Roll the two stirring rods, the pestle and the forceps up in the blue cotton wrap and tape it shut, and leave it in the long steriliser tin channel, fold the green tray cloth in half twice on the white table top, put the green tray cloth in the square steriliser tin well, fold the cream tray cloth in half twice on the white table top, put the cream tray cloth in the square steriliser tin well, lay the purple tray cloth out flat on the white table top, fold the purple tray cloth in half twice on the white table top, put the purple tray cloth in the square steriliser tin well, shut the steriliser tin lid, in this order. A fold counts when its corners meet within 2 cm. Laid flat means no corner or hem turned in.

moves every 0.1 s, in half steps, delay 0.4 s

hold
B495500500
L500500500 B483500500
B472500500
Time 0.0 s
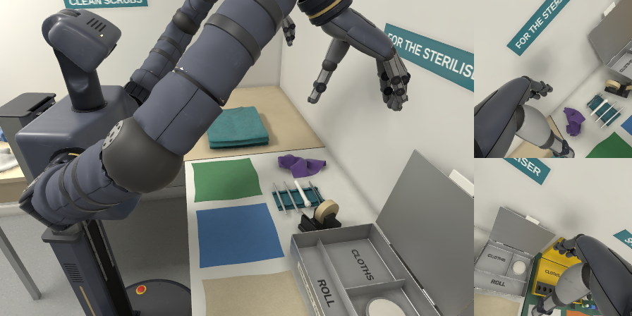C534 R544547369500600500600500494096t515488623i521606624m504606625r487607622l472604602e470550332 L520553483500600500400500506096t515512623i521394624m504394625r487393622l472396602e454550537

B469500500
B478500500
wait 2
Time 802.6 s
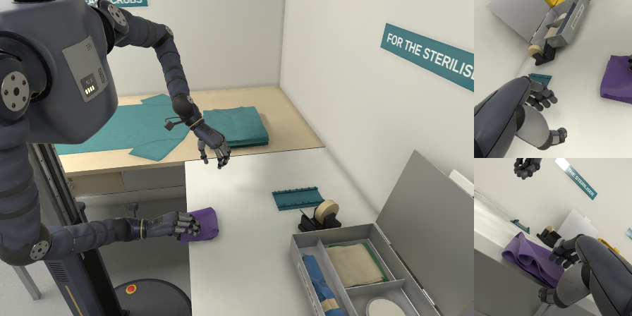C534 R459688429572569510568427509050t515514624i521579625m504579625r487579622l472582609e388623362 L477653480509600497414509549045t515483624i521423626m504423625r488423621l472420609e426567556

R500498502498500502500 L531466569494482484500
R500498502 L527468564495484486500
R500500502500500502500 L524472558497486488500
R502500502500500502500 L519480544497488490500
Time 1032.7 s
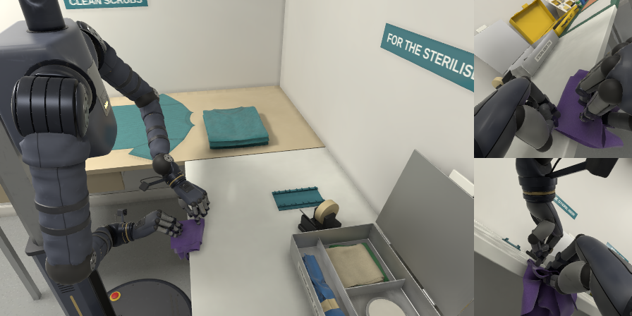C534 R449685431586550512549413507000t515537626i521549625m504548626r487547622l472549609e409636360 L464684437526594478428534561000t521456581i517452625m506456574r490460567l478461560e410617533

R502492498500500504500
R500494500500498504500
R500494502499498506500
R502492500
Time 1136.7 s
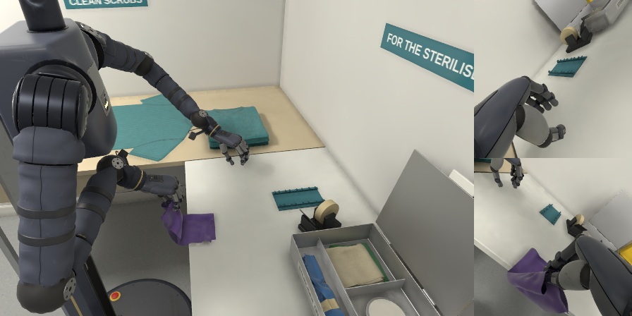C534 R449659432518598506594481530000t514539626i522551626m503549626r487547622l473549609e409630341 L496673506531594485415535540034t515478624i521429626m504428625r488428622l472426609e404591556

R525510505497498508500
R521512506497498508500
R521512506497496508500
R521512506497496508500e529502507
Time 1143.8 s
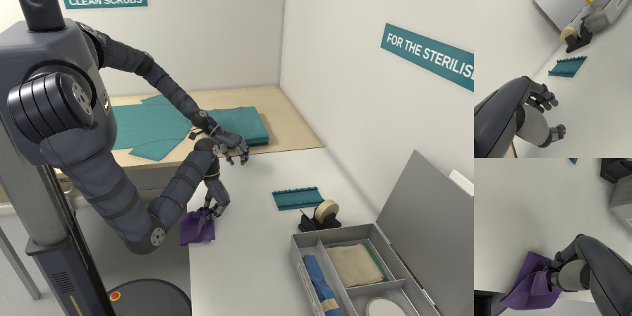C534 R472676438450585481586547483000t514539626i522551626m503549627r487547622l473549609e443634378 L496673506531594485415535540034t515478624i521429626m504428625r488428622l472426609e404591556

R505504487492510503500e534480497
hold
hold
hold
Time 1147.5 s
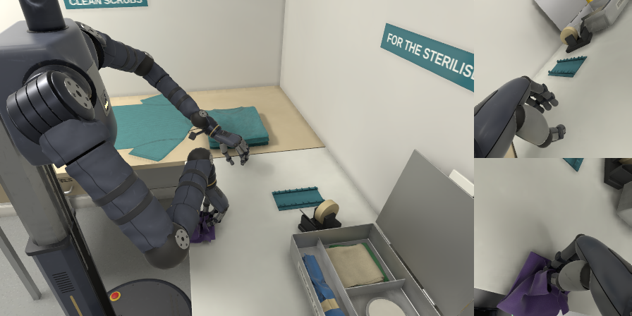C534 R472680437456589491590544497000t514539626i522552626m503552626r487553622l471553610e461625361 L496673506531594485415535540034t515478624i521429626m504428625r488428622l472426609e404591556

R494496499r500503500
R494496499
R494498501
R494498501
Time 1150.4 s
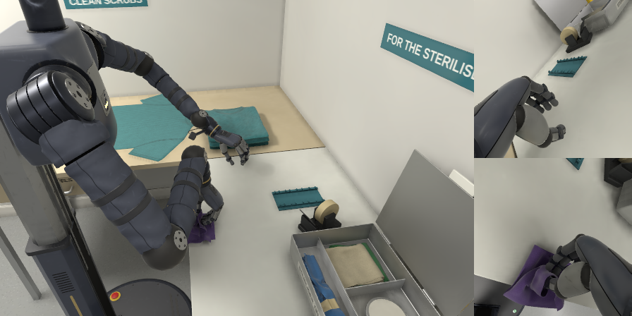C534 R468678437456589491590544497005t516535624i521557625m504553626r487552622l472555609e460625361 L496673506531594485415535540034t515478624i521429626m504428625r488428622l472426609e404591556

Rt500507500i500494499
Rt500506498i500497499m500496498
Rt501511496i499494498m500495497
Rt501515495i499493498m501494497
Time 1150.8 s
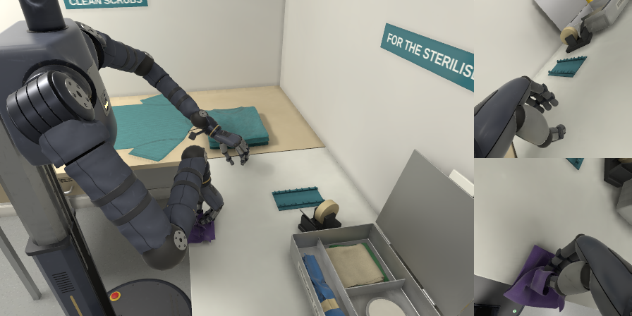C534 R468678437456589491590544497000t515537625i521553626m504549627r487548622l472550609e460625361 L496673506531594485415535540034t515478624i521429626m504428625r488428622l472426609e404591556

hold
hold
hold
R502500500m500495497
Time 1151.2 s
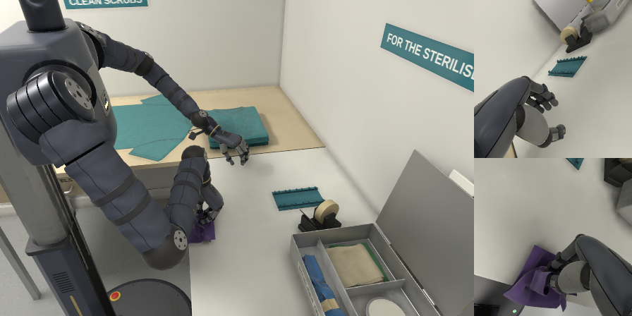C534 R468678437456589491590544497000t515536626i521550626m503549626r487547622l472549609e460625361 L496673506531594485415535540034t515478624i521429626m504428625r488428622l472426609e404591556

R504502500
R504502500
R504502500
R504502500
R504500500
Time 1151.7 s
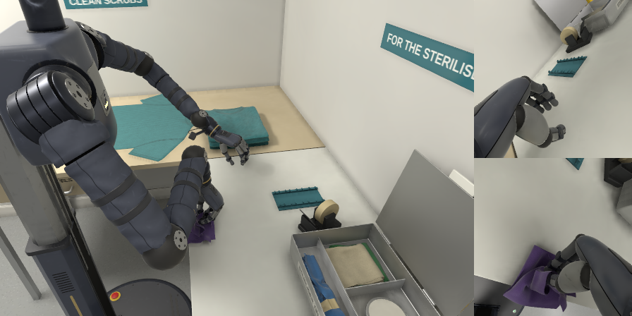C534 R469678437456589491590544497000t515538626i521551626m504549627r487547622l472549609e460625361 L496673506531594485415535540034t515478624i521429626m504428625r488428622l472426609e404591556

R504500500
R504502500
R504502500
R504502500
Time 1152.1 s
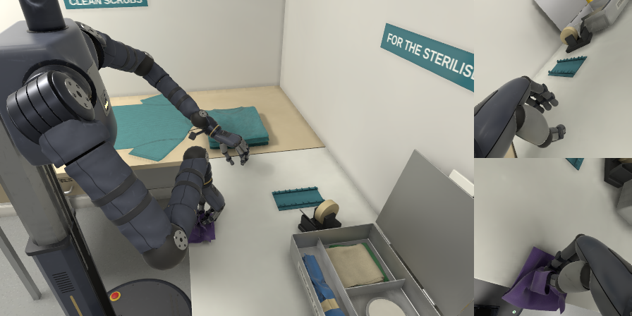C534 R469678437456589491590544497000t515538626i521551626m504549627r487547622l472549609e460625361 L496673506531594485415535540034t515478624i521429626m504428625r488428622l472426609e404591556

R504502500
R504502500
R504502500
R504502500
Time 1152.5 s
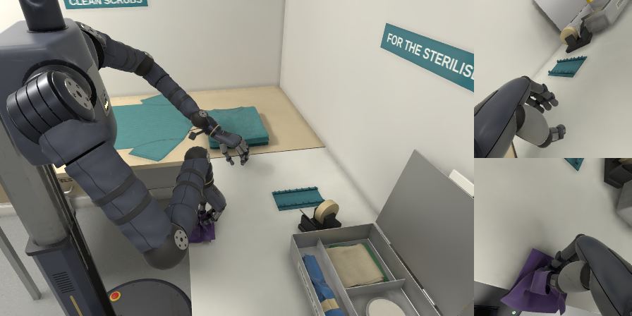C534 R470679437456589491590544497000t515538626i521551626m504549627r487547622l472549609e460625361 L496673506531594485415535540034t515478624i521429626m504428625r488428622l472426609e404591556

R504502500
R504502500
R504500500
R504500500
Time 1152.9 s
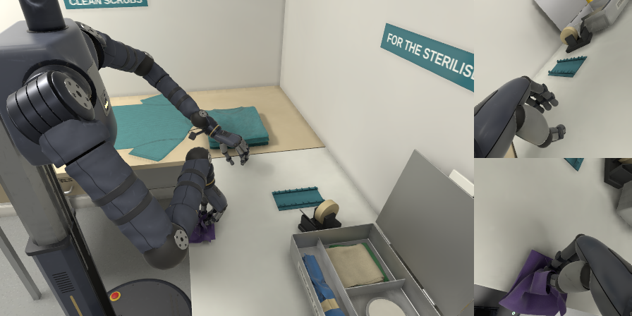C534 R471679437456589491590544497000t515538626i521551626m504549627r487547622l472549609e461625361 L496673506531594485415535540034t515478624i521429626m504428625r488428622l472426609e404591556

R504502500
hold
R502500500
hold
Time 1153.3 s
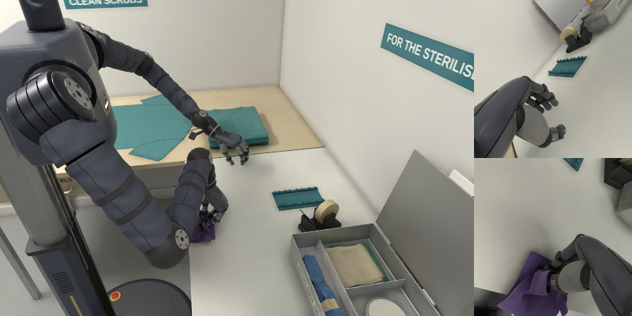C534 R472679437456589491590544497000t515538626i521551626m504549627r487547622l472549609e461625361 L496673506531594485415535540034t515478624i521429626m504428625r488428622l472426609e404591556

hold
hold
hold
hold
Lt504498501i500495500
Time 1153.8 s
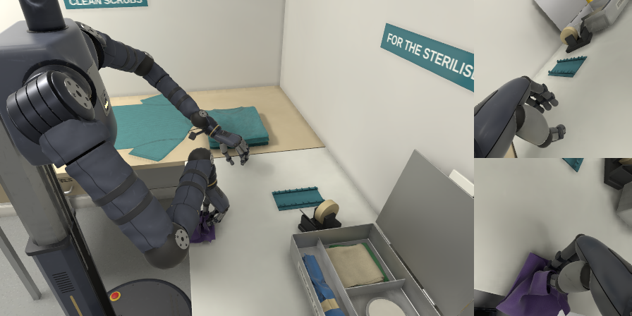C534 R473680437456589491590544497000t515538626i521551626m504549627r487547622l472549609e461625361 L496673506531594485415535540034t515478624i521429626m504428625r488428622l472426609e404591556

Lt528485498i501477499m500487503r500495501l500499500
Lt548464485i503455492m500459502r498476501l497490499
Lt547446468i505439476m500440492r497456496l492473494
Lt521438457i505452474m500439478r496443483l489460483
Lt494449461i503477483m501462480r497456480l492466482
Lt484471478i501493493r498476484
Lt491492495i499502502m500498498
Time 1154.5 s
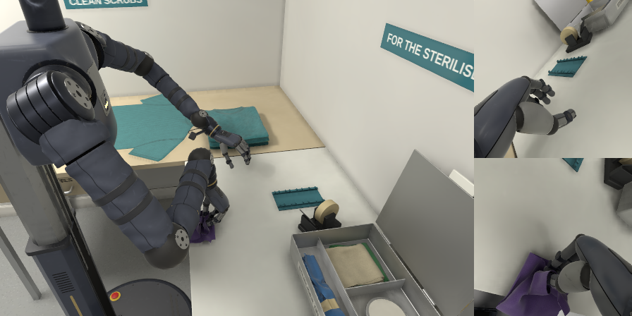C534 R473680437456589491590544497000t515538626i521551626m504549627r487547622l472549609e461625361 L496673506531594485415535540043t553456618i523396623m504402630r487413624l471421609e404591556

Lt497506505i493523518m499521512r500507505l500501500
Lt495521512i490556528m499568515r502543517l501519511
Lt485534512i493580520m501595482r505586499l510560509
Lt473543503i498568506m503578457r507586462l515575481
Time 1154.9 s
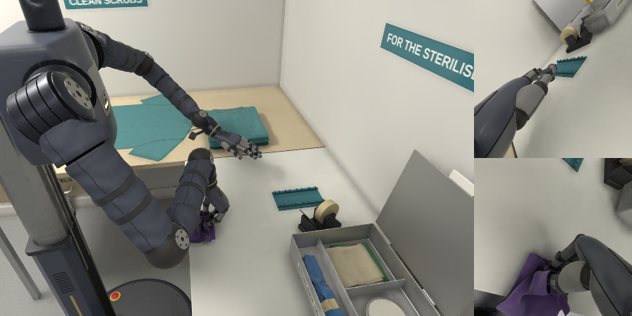C534 R473680437456589491590544497000t515538626i521551626m504549627r487547622l472549609e461625361 L496673506531594485415535540027t558398575i526360601m505352608r483361604l461382591e404591556

Lt471538497i500539497m502537456r505553447l512556460
Lt480525493i501513497l508522464
Lt489513497i500505499m500502493l504503484
Lt497503497m500500495r500500496l502500494
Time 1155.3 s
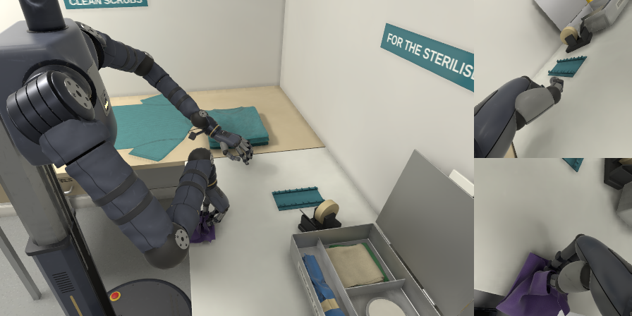C534 R473680437456589491590544497000t515538626i521551626m504549627r487547622l472549609e461625361 L496673506531594485415535540000t547423588i517426629m505438612r486428616l468422604e404591556

R500500500502498500500 L493498495498502500500t498502498i500503499l501499496
R500500498504496500500 L485496488498504496500i500501500
R500500498508494501500 L469494477495508492500i500501500l500500499
R500498498515492505500 L457490468493514489500
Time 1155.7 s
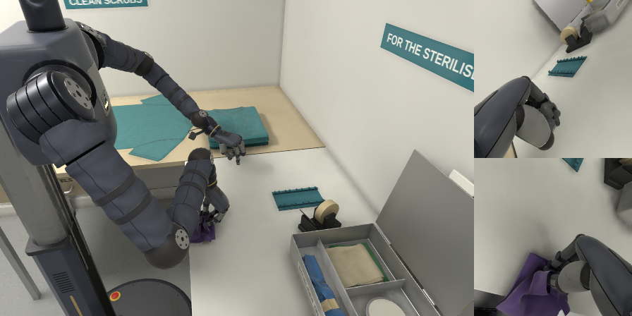C534 R473680437456589491590544497000t515538626i521551626m504549627r487547622l472549609e461625361 L496673506531594485415535540000t523454582i517450625m506457577r490460567l477462563e404591556

R498496498517490504500 L448488463491516487500
R500498496519490504500e502488466 L446486461490516485500
R500500498519490504500 L446486461490516485500i500499500
R502498498517490504500 L448488461490516485500
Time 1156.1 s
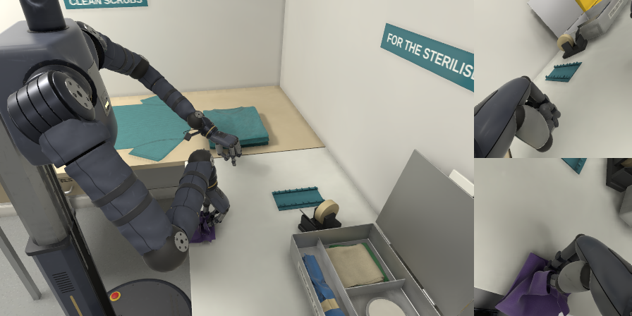C534 R473680437455589494589545502000t515538626i521551626m504549627r487547622l472549609e461624359 L491672502534592481418539543000t522456581i517452625m506456574r490460566l478461560e399594556

R502498498517490504500 L450490459490516485500
R502498500515492505500 L453492455491514487500
R500500500508496503500 L459496452491512489500i500498501
L467500451491510489500
